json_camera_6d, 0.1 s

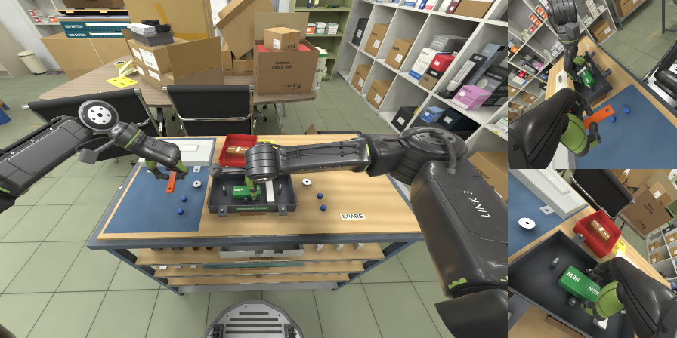R -2 66 573, 3 75 66, -7 -66 75, 37, tips 16 20 124, 24 73 126, 6 72 125, -10 43 56, -22 41 51. L -237 30 529, 0 70 72, -100 2 -2, 6, tips 18 -33 106, 18 -62 108, 6 -45 63, -10 -43 56, -22 -42 50. Base. Head 0 46. Camera 499, 0 -69 -72
{"right": {"position": [-0.002, 0.066, 0.573], "rotation": [-0.997, 0.067, -0.038, -0.073, -0.662, 0.746], "gripper": 0.037, "thumb": [0.016, 0.020, 0.124], "index": [0.024, 0.073, 0.126], "middle": [0.006, 0.072, 0.125], "ring": [-0.010, 0.043, 0.056], "little": [-0.022, 0.041, 0.051]}, "left": {"position": [-0.237, 0.030, 0.529], "rotation": [0.029, 0.718, -0.695, -1.000, 0.022, -0.019], "gripper": 0.006, "thumb": [0.018, -0.033, 0.106], "index": [0.018, -0.062, 0.108], "middle": [0.006, -0.045, 0.063], "ring": [-0.010, -0.043, 0.056], "little": [-0.022, -0.042, 0.050]}, "base": [0.000, 0.000, 0.000], "head": [-0.002, 0.803]}

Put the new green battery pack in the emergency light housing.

{"right": {"position": [-0.006, 0.064, 0.575], "rotation": [-0.997, 0.064, -0.040, -0.073, -0.668, 0.740], "gripper": 0.023, "thumb": [0.020, 0.061, 0.107], "index": [0.022, 0.050, 0.119], "middle": [0.005, 0.051, 0.117], "ring": [-0.011, 0.042, 0.057], "little": [-0.021, 0.041, 0.052]}, "left": {"position": [-0.237, 0.030, 0.530], "rotation": [0.029, 0.718, -0.695, -1.000, 0.022, -0.019], "gripper": 0.000, "thumb": [0.018, -0.037, 0.104], "index": [0.019, -0.058, 0.106], "middle": [0.006, -0.045, 0.063], "ring": [-0.010, -0.043, 0.056], "little": [-0.021, -0.042, 0.050]}, "base": [0.000, 0.000, 0.000], "head": [-0.002, 0.803]}
